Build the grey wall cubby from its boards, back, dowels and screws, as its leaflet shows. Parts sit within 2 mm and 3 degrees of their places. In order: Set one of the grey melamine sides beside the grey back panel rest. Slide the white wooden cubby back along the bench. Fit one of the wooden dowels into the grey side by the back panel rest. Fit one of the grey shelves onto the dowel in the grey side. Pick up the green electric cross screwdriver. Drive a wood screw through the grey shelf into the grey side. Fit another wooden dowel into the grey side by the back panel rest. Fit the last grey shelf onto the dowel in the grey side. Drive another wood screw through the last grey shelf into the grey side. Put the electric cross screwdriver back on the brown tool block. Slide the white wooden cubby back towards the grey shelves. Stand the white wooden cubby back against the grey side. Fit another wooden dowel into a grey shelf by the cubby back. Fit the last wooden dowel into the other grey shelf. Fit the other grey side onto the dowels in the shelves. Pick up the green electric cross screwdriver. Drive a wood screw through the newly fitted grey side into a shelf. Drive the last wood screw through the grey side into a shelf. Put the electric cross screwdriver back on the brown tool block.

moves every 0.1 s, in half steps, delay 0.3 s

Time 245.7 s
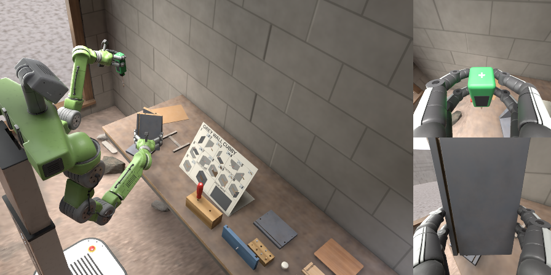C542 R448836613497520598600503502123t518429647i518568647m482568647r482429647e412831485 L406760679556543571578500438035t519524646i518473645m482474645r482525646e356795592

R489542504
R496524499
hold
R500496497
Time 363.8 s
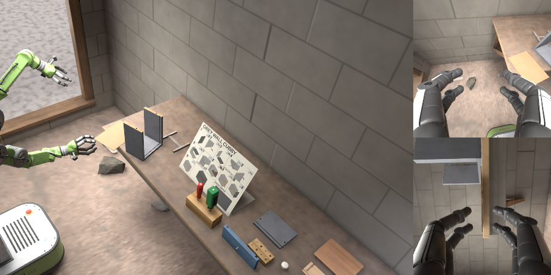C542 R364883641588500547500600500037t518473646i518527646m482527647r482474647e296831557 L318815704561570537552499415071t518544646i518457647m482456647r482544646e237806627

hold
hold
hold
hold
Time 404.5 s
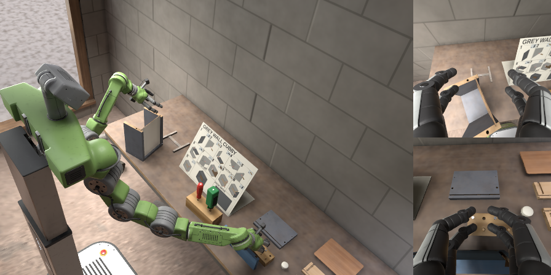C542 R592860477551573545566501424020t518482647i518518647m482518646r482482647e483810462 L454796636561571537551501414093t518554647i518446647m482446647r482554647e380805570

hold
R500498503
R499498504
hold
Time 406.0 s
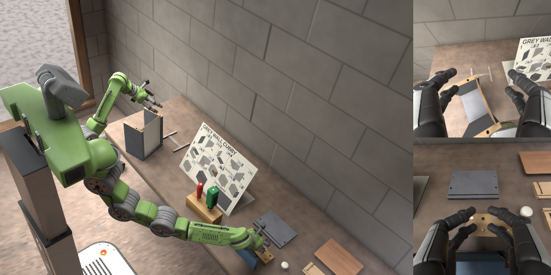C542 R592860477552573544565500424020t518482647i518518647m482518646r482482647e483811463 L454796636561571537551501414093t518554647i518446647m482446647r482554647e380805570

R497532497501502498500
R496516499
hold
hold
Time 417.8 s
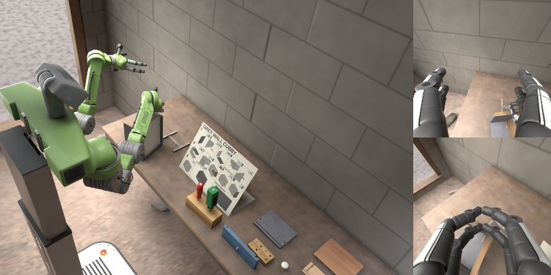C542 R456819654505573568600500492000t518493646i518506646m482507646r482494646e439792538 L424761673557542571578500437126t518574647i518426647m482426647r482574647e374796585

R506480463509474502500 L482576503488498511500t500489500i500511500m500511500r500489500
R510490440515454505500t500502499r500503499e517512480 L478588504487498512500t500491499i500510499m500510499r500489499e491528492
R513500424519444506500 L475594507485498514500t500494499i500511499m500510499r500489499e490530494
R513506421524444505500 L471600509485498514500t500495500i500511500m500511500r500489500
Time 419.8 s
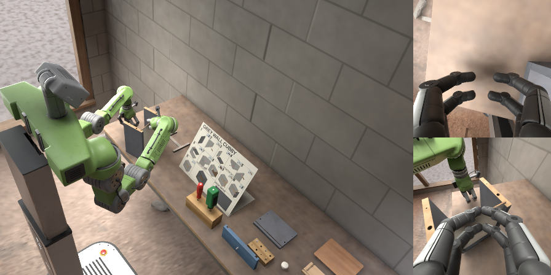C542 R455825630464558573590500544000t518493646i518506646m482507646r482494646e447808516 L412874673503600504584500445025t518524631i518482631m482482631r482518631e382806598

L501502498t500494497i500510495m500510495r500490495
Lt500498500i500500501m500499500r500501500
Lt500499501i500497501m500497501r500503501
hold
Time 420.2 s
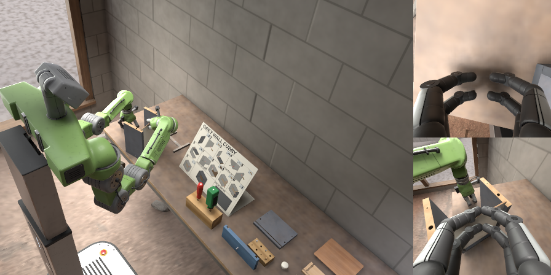C542 R455825630464558573590500544000t518493646i518506646m482507646r482494646e447808516 L412880673503600504583500445019t518519630i518484630m482484630r482516630e382808598

hold
hold
hold
hold
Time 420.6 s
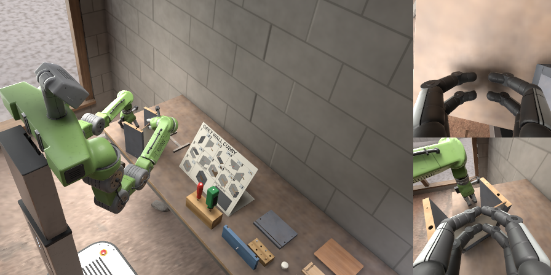C542 R455825630464558573590500544000t518493646i518506646m482507646r482494646e447808516 L412880673503600504583500445018t518517631i518483630m482483630r482517630e382808598

Ri500497499
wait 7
L500504497
L500512497
R493498502 L500516497
R488498505 L500514497
R488496505 L498508499
R489494504
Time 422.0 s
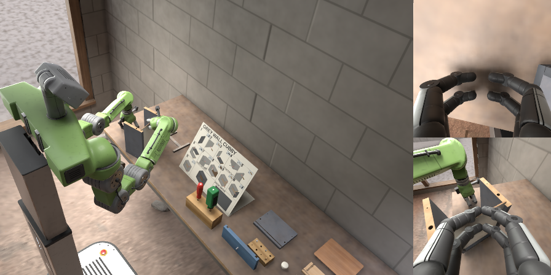C542 R455825630464558573590500544000t518493646i518506646m482507646r482494646e447808516 L412881673503600504583500445018t518517631i518483630m482483630r482517630e382808598

R487490502
R487490502
R489492504
R490492505
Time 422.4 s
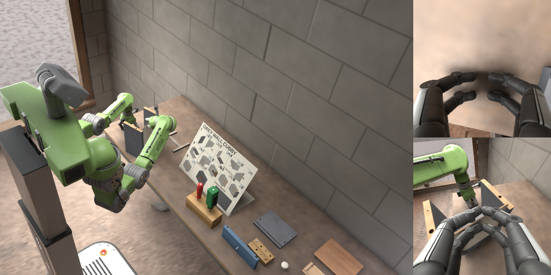C542 R453824632464558573590500544000t518493646i518506646m482507646r482494646e446808517 L412884673503600504583500445018t518517631i518483630m482483630r482517630e382809599

R493494502m500497498
Ri500496498
hold
hold
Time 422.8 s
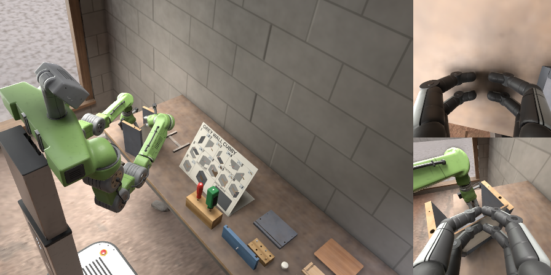C542 R451823633464558573590500544000t518493646i518506646m482507646r482494646e445807518 L412884673503600504583500445018t518517631i518483630m482483630r482517630e382809599

hold
Rr500502499
hold
hold
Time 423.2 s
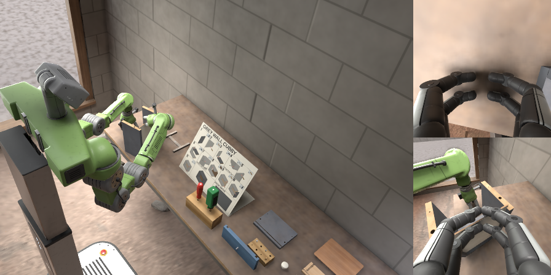C542 R450823633464558573590500544000t518493646i518506646m482508646r482495646e445807518 L412884673503600504583500445018t518517631i518483630m482483630r482517630e382809599

hold
hold
Rr500501499
hold
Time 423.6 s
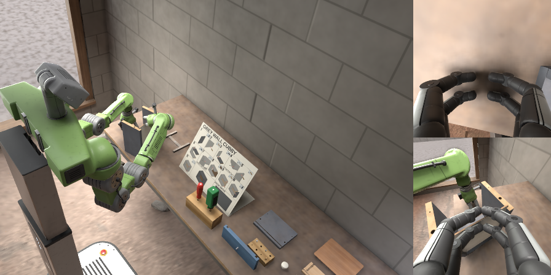C542 R450823633464558573590500544000t518493646i518506646m482508646r482495646e445807518 L412884673503600504583500445018t518517631i518483630m482483630r482517630e382809599

Rm500497499
hold
hold
hold
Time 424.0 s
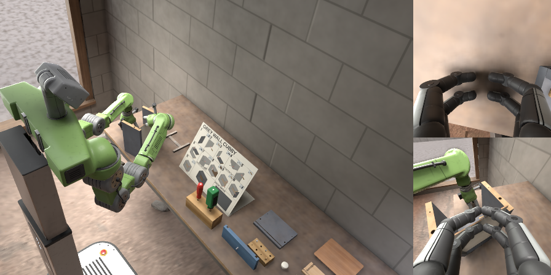C542 R450823633464558573590500544000t518493646i518506646m482508645r482495645e445807518 L412884673503600504583500445018t518517631i518483630m482483630r482517630e382809599

hold
Ri500497499
hold
hold
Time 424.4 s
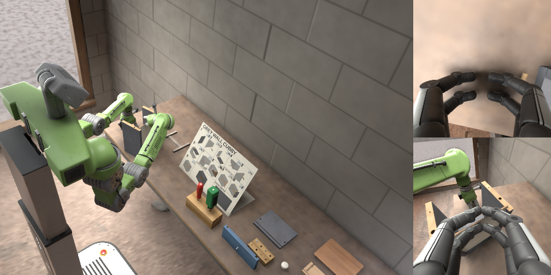C542 R450823633464558573590500544000t518493646i518506646m482508646r482495645e445807518 L412884673503600504583500445018t518517631i518483630m482483630r482517630e382809599

hold
hold
R501500496 L498486496
R505502494 L501474496
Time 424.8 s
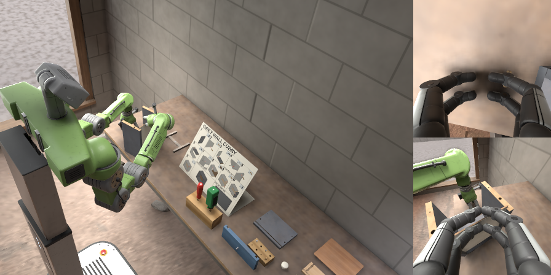C542 R450823633464558573590500544000t518493646i518506646m482508646r482495645e445807518 L412884673503600504583500445018t518517631i518483630m482483630r482517630e382809599

R507502492 L505468497
R507504492 L510466498
R508506491 L518464497
R512506489m500497499 L524466497
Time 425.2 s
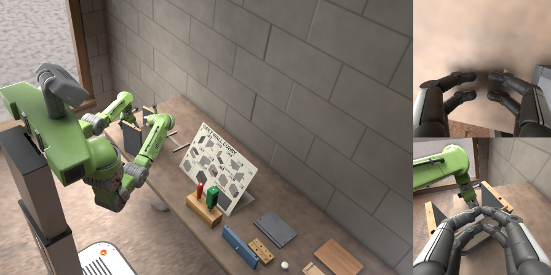C542 R451823633464558573590500544000t518493646i518506646m482508646r482495645e445807518 L412881673503600505583500445018t518517631i518483630m482483630r482517630e382808598

R517500486 L517478496
R521494481
R528480474m500497499r500503499
R534462466
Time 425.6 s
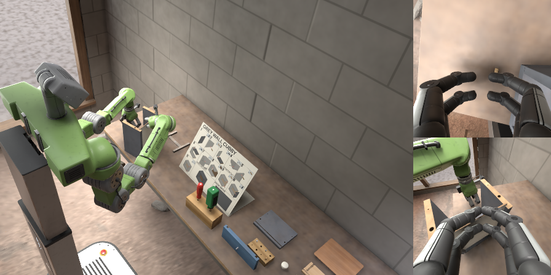C542 R453824632464557573590500544000t518493646i518506646m482507646r482494645e446808517 L416874673503600505583500445018t518517631i518483630m482483630r482517630e384805599

R535444459
R535432456
R534430458i500496498
R529438464
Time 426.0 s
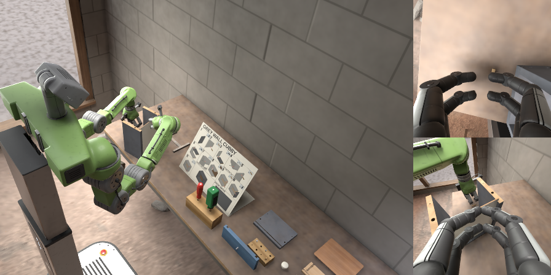C542 R459820627464557574590500544000t518493646i518506646m482507646r482494645e448807515 L417873673503600504583500445018t518517631i518483630m482483630r482517630e384805599

R517462478
Rm500496499
R500498497
hold
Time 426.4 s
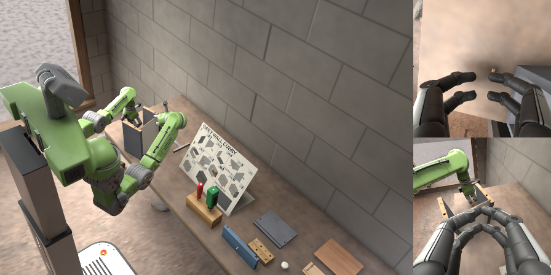C542 R466806619464557574590500544000t518493646i518506646m482507646r482494645e452802512 L417873673503600504583500445018t518517631i518483630m482483630r482517630e384805599

hold
hold
hold
hold
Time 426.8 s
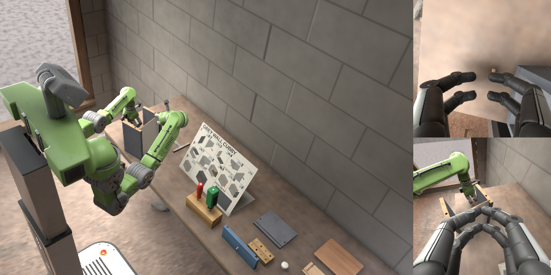C542 R467805618464558573590500544000t518493646i518506646m482507646r482494646e452801512 L417873673503600504583500445018t518517631i518483630m482483630r482517630e384805599

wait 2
L509504502496502499500
L519510506491506495500
L525514508490508494500
L525516508491508495500
Ri500497499 L525514508492506493500
L520510507492506493500
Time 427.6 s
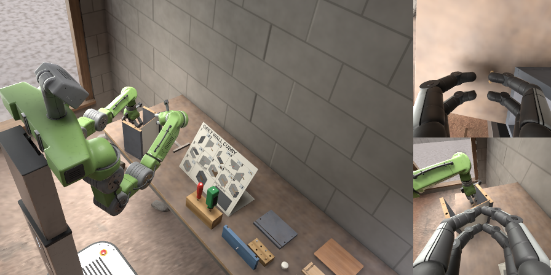C542 R467805618464557573590500544000t518493646i518506646m482507646r482494646e452801512 L419875674505600501582497443018t518517631i518483630m482483630r482517630e386803602

L511504502495504496500
hold
hold
hold
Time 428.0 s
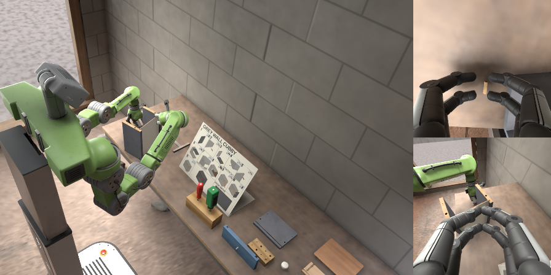C542 R467805618464558573590500544000t518493646i518506646m482507646r482494646e452801512 L424879676509599493579489439018t518517631i518483630m482483630r482517630e389797611

hold
hold
hold
hold
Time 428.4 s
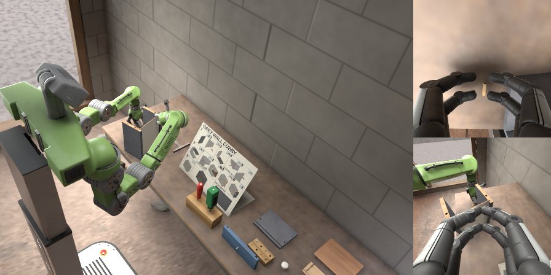C542 R467805618464557573590500544000t518493646i518506646m482507646r482494646e452801512 L425879676509599493578488439018t518517631i518483630m482483630r482517630e389796612

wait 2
L504508493500504500500
L508516491502508501500
L507518492
L502516494502502501500
L501514496
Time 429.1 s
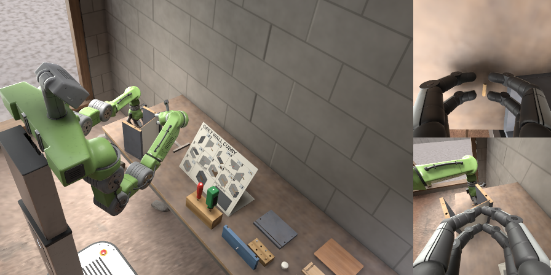C542 R467805618464558573590500544000t518493646i518506646m482507646r482494646e452801512 L425880676509599492578488438018t518517631i518483630m482483630r482517630e390796612

L501510496r500500501
L500506494
Rt500503499
Li500499502
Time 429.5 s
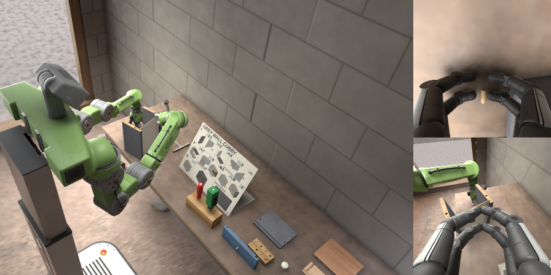C542 R467805618464558573590500544000t518493646i518506646m482507646r482494646e452801512 L426884675508599493576489436018t518517631i518483630m482483630r482517630e391796613

Lm500499502
Lt500497500i500501502m500501502r500497500
Lt500495500i500504502m500503502r500494500
Lt500495500i500504501m500504501
Lt500496500i500504501m500504501r500494500
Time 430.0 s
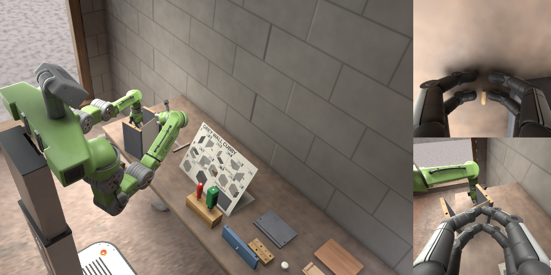C542 R467805618464557573590500544000t518493646i518506646m482507646r482494646e452801512 L426884676508599493576490436017t518517631i518484629m482484629r482517631e391796613

Rr500504499 L499506492t500497500i500504501m500504501r500494500
Lt500497500i500504501m500504501r500494500
Lt500496500i500504501m500501501r500499499
Lt500496500i500504501m500499501r500500499
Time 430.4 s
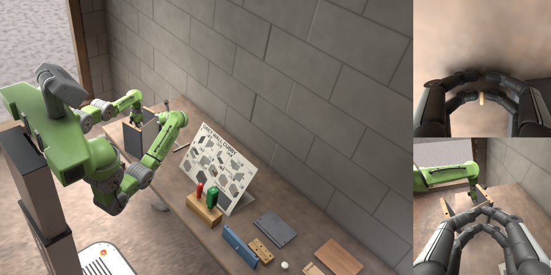C542 R467805618464558573590500544000t518493646i518506646m482507646r482494646e452801512 L426884676508599494576490436008t518512631i518488630m482488630r482511631e391796613

Ri500496498 Lt500496500i500505501
Lt500500499i500501499m500501500r500496498
Lt500499498i500503498m500505499r500493497
Li500503497m500505498
